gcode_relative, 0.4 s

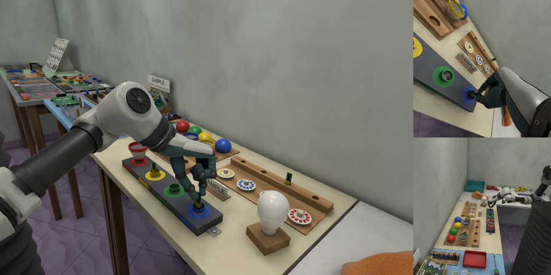R 368 -407 69, -3 -34 -94, 97 -25 6, 0, tips 15 37 125, 16 56 126, 6 44 70, -10 41 63, -21 40 57. Base. Camera 24 -666 372, 75 53 -39, 59 -80 4

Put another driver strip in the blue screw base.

G91 G1 X0.2 Y-0.3 Z-5.8
